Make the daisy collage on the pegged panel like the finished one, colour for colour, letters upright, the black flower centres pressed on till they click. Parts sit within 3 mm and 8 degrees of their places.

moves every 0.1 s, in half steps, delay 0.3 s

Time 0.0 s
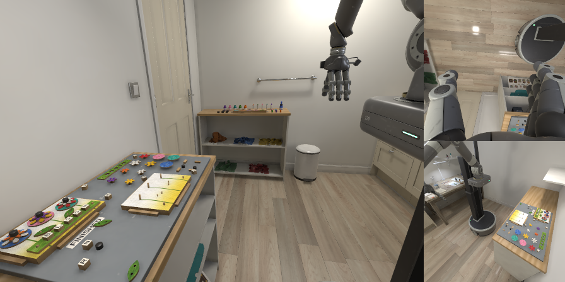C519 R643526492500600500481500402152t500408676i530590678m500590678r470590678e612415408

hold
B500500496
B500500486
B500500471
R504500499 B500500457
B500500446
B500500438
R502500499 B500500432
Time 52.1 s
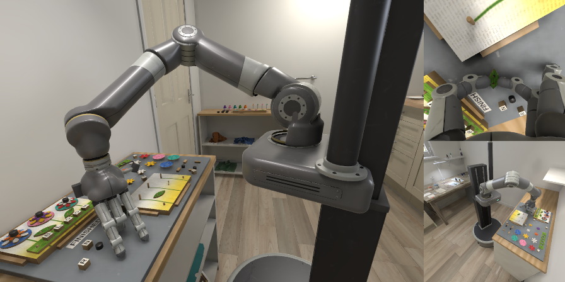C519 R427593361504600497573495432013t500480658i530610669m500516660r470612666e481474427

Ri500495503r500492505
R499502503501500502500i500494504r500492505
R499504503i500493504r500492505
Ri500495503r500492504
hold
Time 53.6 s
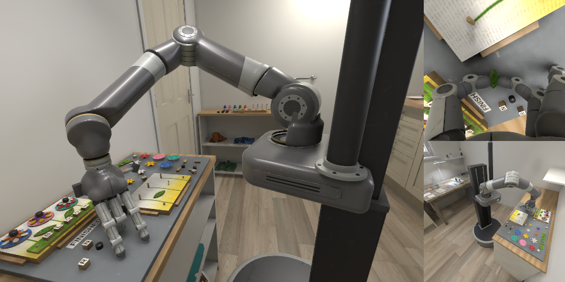C519 R427594361504600496573495432013t500480658i530614665m500516660r470612666e481475427

Ri500505496r500505496
Ri500505496
Ri500505496r500504497
Ri500504496
Ri500504497r500502499
Rr500502499
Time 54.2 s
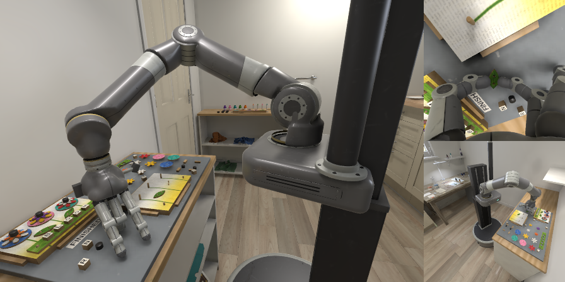C519 R427594361504600497573495432013t500480658i530621660m500516660r470619661e481474427

Ri500501499r500502498
hold
hold
R500488500
R501472502
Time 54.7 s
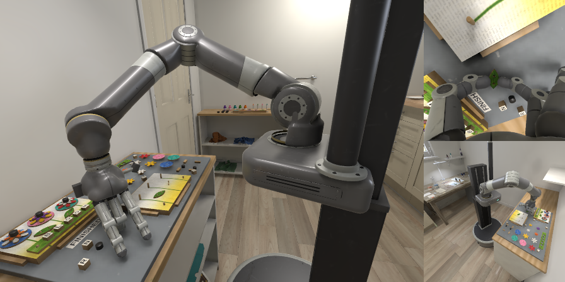C519 R427594361504600497573495432013t500480658i530626656m500516660r470623658e481474427

R502450506
R507438512500506500500
R521446534500536500500
R534464559500570500500e558454538
R539480566500584500500
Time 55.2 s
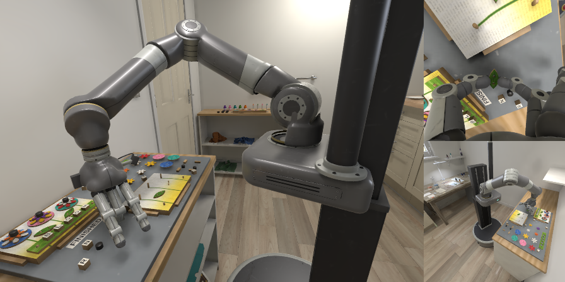C519 R427586362503600496573495431013t500480658i530626656m500516660r470623657e483471428

R539494564499586498500
R535500557499588498500
R533500556499588498500
R533500556500588500500e548464505
R533500556500588500500e548464501
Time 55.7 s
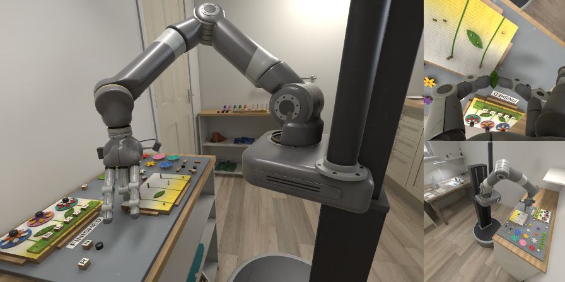C519 R436579377500600495513495401013t500480658i530626656m500516660r470624657e498458435

R533500556500586500500e547464493
R534500557500588500500e545464487
R536502558499586498500e542466486
R537508560499582498500e537472484
R532518554500566500500e523484488
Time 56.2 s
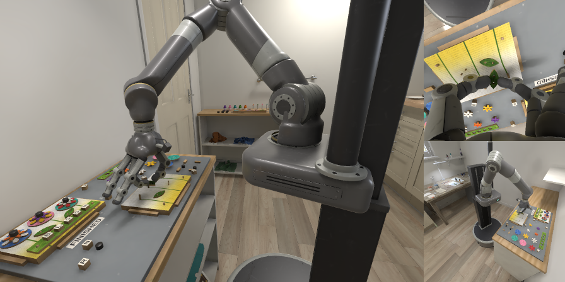C519 R446579392496600496434494425013t500480658i530626656m500516660r470624657e512448435

R525526542502546499500e509494496
R516528526502524499500
R507524510500508500500
R503512503
R500504500
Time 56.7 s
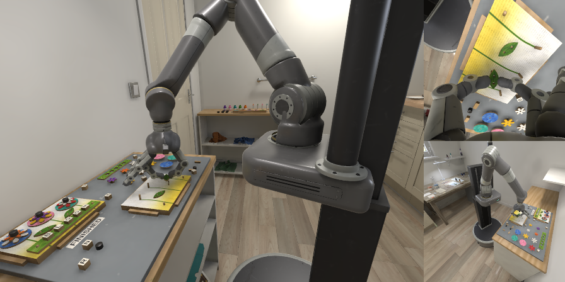C519 R454583406495600499403495477013t500480658i530626656m500516660r470624657e520441432

R500500500
hold
hold
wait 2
R500502500
hold
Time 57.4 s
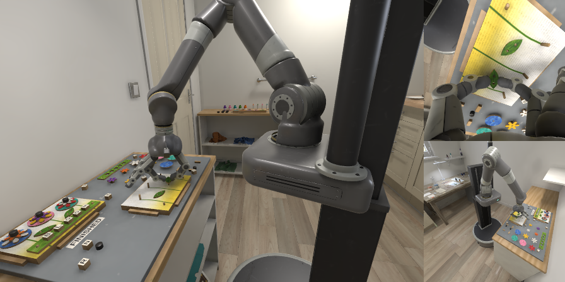C519 R455586407495600499403495478013t500480658i530626656m500516660r470624657e519442432

R500504500
R500504500
R500506500
R500508500
R500510500
R500510500
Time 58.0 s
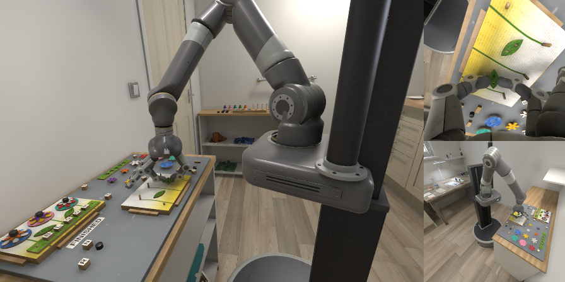C519 R455587407495600499403495478013t500480658i530626656m500516660r470624657e518443433

hold
R500502500
hold
hold
Rt500504498m500494497
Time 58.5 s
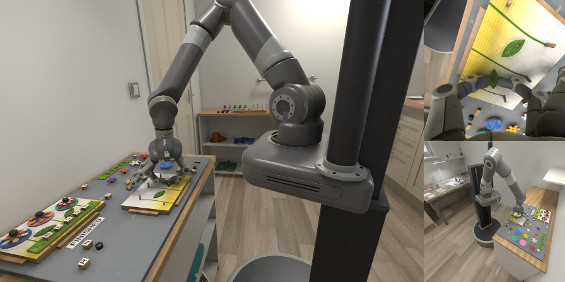C519 R455589407495600499403495478013t500480658i530626656m500516660r470624657e516444433

Rt500501499m500498499
Rt500499500m500501500
Rt500498500m500502500
Rt500496500m500504500
Rm500504500
Rt500498500i500499501m500503500r500501500
Rm500502500
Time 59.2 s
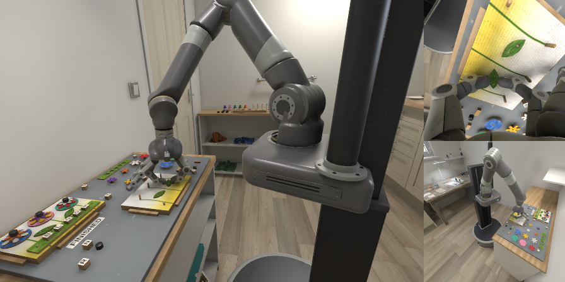C519 R455589407495600499403495478015t500479658i530626656m500517660r470624657e516444433

hold
hold
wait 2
R500498500
R500492500
R500486500
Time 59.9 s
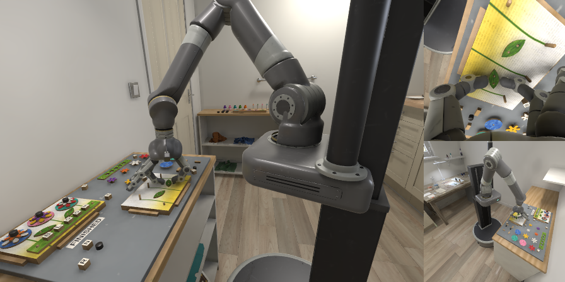C519 R455589407495600499403495478022t500476658i530625657m500521660r470625657e516444433

R500478500
R500476500
R500484500
hold
R500500500
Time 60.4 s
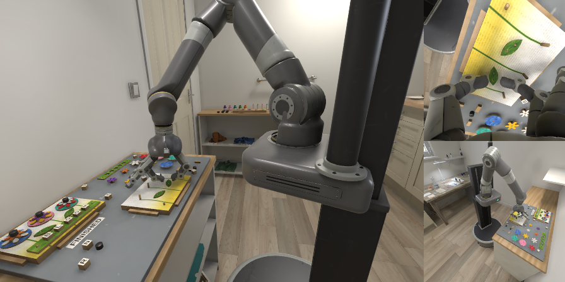C519 R455585407495600499403495478022t500476658i530625657m500521660r470625657e520442432

hold
R498498501t500496500m500504500
R490486507500498500500t500492500m500508500
R476474515500494500500t500493500
R452476530502484499500
R430484544501474497500
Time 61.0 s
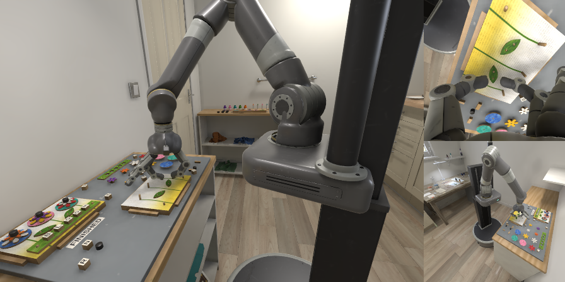C519 R455584407495600499403495478024t500476658i530625657m500522660r470625657e520441432

R410494554501464497500
R402498560501456497500e452562551
R396500562502448499500
R394500563502444499500
R396500562502442499500
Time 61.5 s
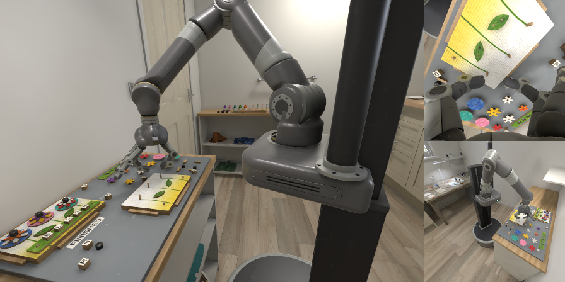C519 R440579416496600499409496460037t500469658i530625657m500529660r470625657e516448439

R396500562503444501500
R396500562504446500500
R398500562504448500500e434576494
R406504554503456503500
R417510549503466503500
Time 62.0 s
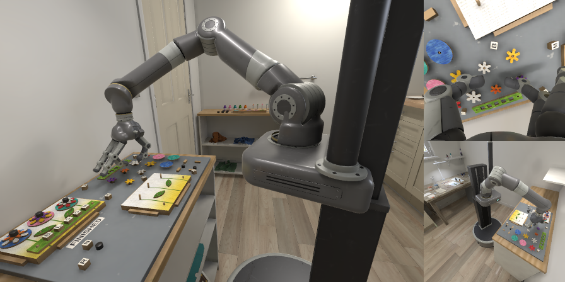C519 R408579436500600498445498416037t500469658i530625657m500529660r470625657e496471447

R436518539503476503500
R453528527503484501500
R472530516503492501500
R488524507
R496512502
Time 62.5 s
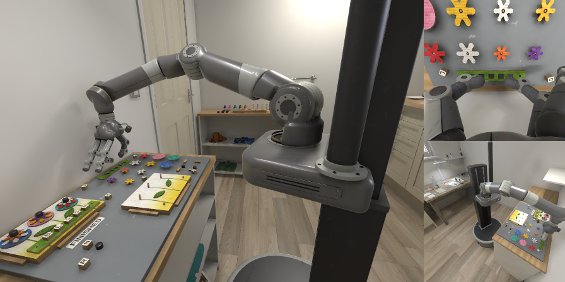C519 R388581448501600499475499403037t500469658i530625657m500529660r470625657e483487443

R499504503501500502500
R500500500
hold
hold
hold
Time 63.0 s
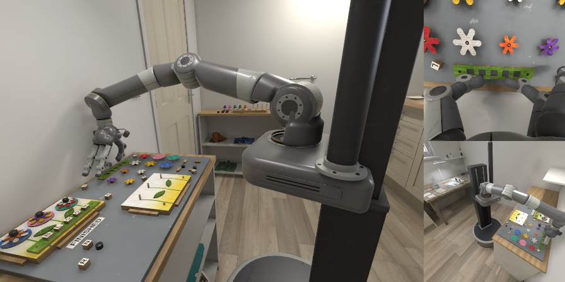C519 R384587451500600500478500402037t500469658i530625657m500529660r470625657e480494441

hold
R503510501500498500500
R503520501
R503524501
R502522499
R500518500
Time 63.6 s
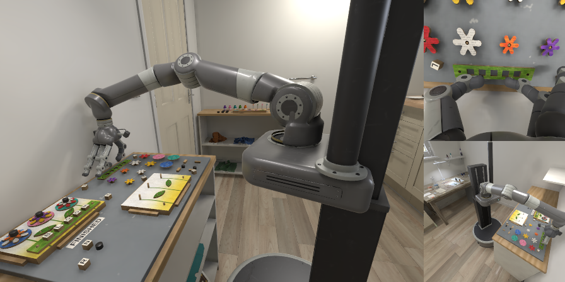C519 R385587451500600500479500402037t500469658i530625657m500529660r470625657e480494442

R500512500
R500506500
hold
hold
Rt500506500m500495500
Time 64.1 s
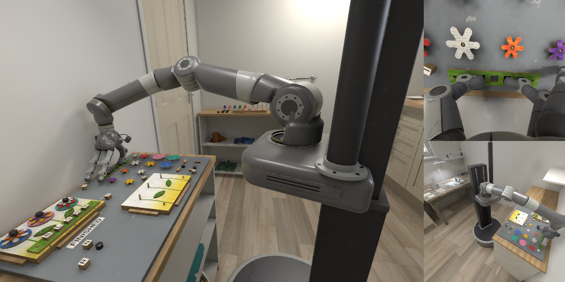C519 R385593451500600500479500402037t500469658i530625657m500529660r470625657e479496442

hold
Rm500495500
Rt500501500i500499501m500498499
R500502500t500503498i500495505m500493496r500497503
Rt500506497i500493506m500489495r500493506
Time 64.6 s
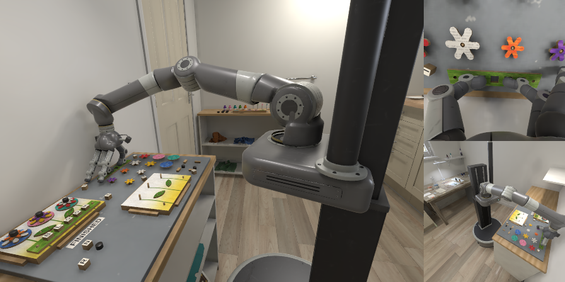C519 R385593451500600500479500402031t500472658i530625657m500527660r470625657e479496442

Ri500493506m500488495r500491508
Rt500507497i500492506r500492506
Ri500492506r500491506
Ri500492506r500493505
Ri500492505
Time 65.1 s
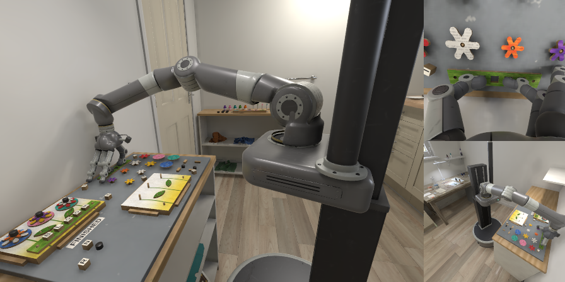C519 R385593451500600500479500402031t500472658i530617664m500527660r470616665e479496442

Ri500492505r500497502
Ri500492505
Ri500492505
hold
hold
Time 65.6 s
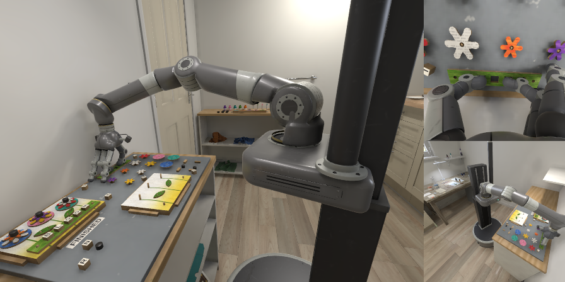C519 R385592451499600499479499402031t500472658i530610669m500526660r470610669e480496442

hold
Ri500507495r500506496
hold
Ri500507495r500507495
Ri500507495r500507495
Ri500507495r500507494
Ri500507494
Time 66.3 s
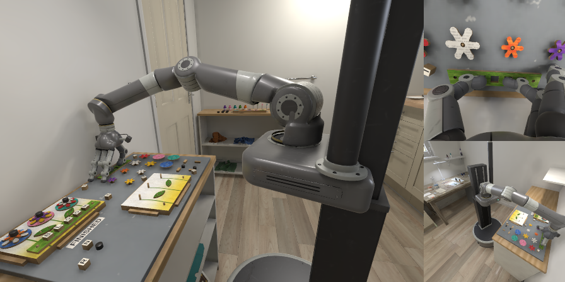C519 R385593451500600499479499402031t500473658i530612667m500527660r470612667e480496443

Rr500503497
hold
hold
R500486500
R502470499
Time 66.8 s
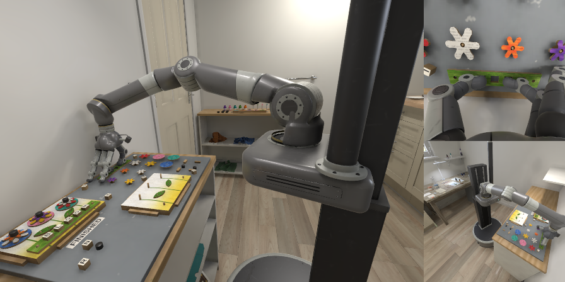C519 R385593451500600500479500402031t500473658i530620661m500527660r470616664e479496442

R506448498
R514436492e523458508
R540448472
R566466456
R583480445
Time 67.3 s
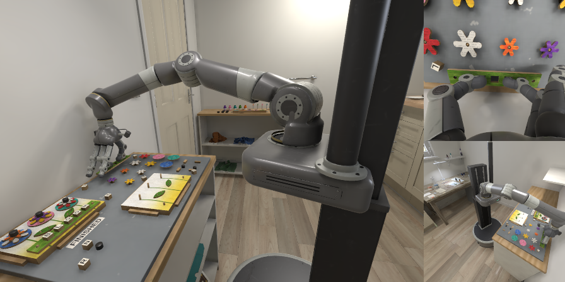C519 R386585450500600500479500402031t500473658i530620661m500527660r470614666e481492442

R593490438
R598498434e564436516
R600500433e559444511
R600500433e555446502
R598500434
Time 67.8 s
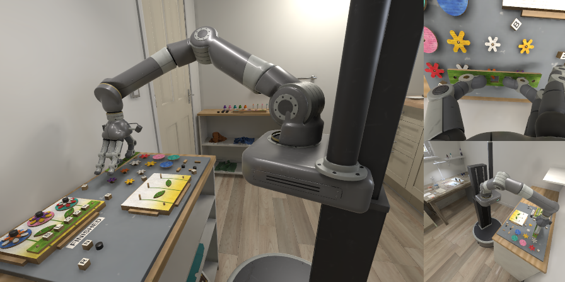C519 R406578436499600501479501402031t500473658i530620661m500527660r470614666e495472446

R600500433
R600500433
R598500434e544456485
R596500435e543460484
R588502442e536464478
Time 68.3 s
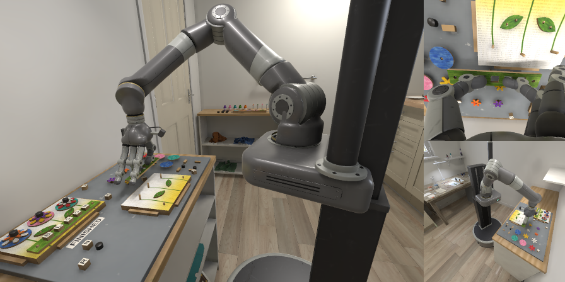C519 R433578417499600501479501402031t500473658i530620661m500527660r470614666e510457446

R577504447e528470479
R563512455e515482485
R549522468
R531526480
R515526489
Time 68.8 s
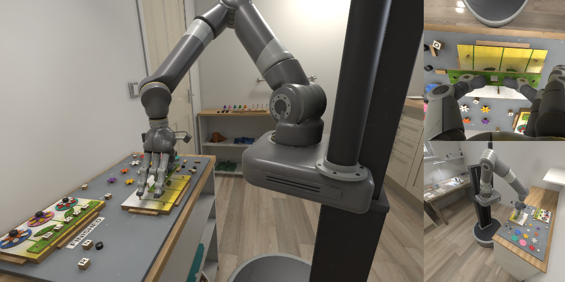C519 R457579401499600501479501402031t500473658i530620661m500527660r470614666e521445439

R505518496
hold
hold
hold
hold
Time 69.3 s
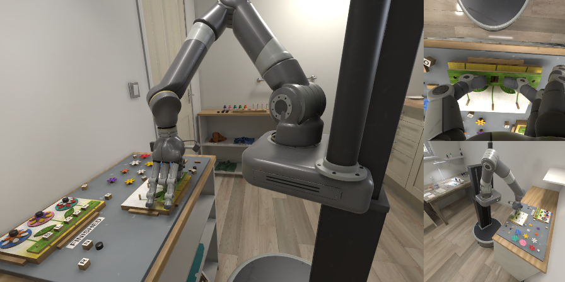C519 R463585397500600500479500402031t500473658i530620661m500527660r470614666e519445437

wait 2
R499500498500502500500
R497502499
R497504499
R500506500
R500508500
R500510500
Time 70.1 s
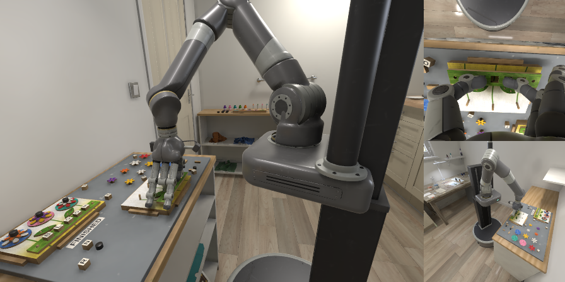C519 R462585396500600500478500402031t500473658i530620661m500527660r470614666e518445437

R500512500
R500512500
hold
hold
hold
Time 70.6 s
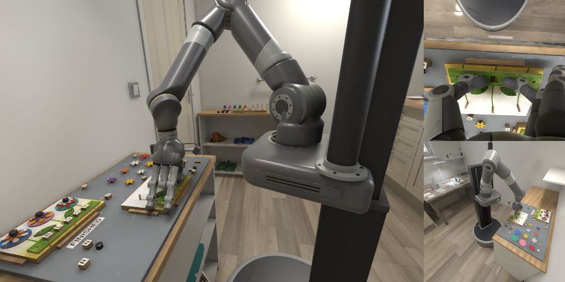C519 R463588396500600500478500402031t500472658i530620661m500526660r470614666e516447438

Rt500504499i500501499m500494498r500503498
Rt500500499i500501500m500499500r500501500
Rt500498500m500502500
Rt500497500i500501499m500503500
Rt500496500
Ri500503498r500506496
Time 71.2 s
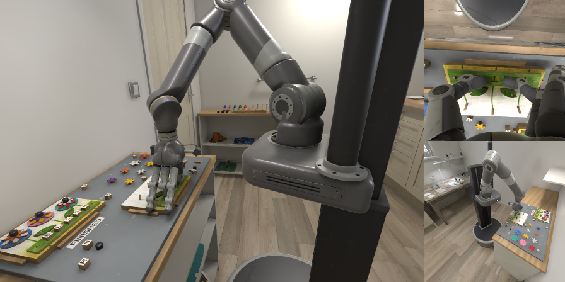C519 R463588396500600500478500402031t500472658i530620662m500526660r470615665e516447437

Ri500503497r500508494
Ri500502498
hold
hold
hold
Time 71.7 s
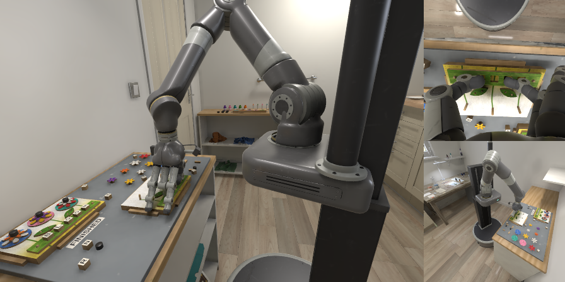C519 R462588396500600500478500402037t500469658i530622659m500529660r470619662e516447438

hold
R500496500
R500490500
R500478500i500504496r500501499
R500464500i500505496r500502498
R501452502
R501444502r500502498
